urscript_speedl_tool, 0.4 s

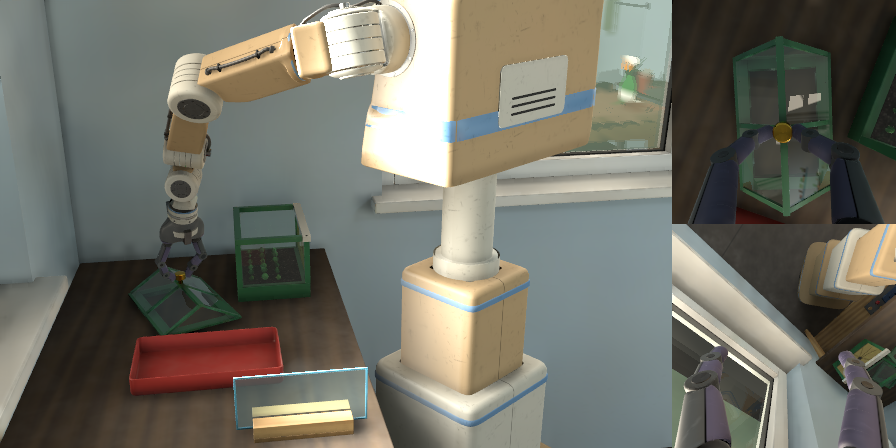R 335 268 1826, 0 100 0, -66 0 -75, 126, tips 0 -74 146, 0 74 147. L -339 654 1519, -15 95 26, 86 0 50, 18, tips 0 16 146, 0 -18 146. Base. Camera 1490, 0 34 94, 100 1 0

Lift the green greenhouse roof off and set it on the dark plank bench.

speedl(in_tool([0.000, 0.000, 0.000, 0.00, 0.00, 0.00]), a=5) # right
rq_move(0) # right
set_thumb([0.000, 0.000, 0.000]) # right
set_index([0.000, 0.000, 0.000]) # right
speedl(in_tool([0.042, 0.038, -0.132, -0.01, 0.00, 0.04]), a=5) # left
rq_move(180) # left
set_thumb([0.000, 0.048, 0.006]) # left
set_index([0.000, -0.051, 0.010]) # left
set_base([0.000, 0.000, 0.000])
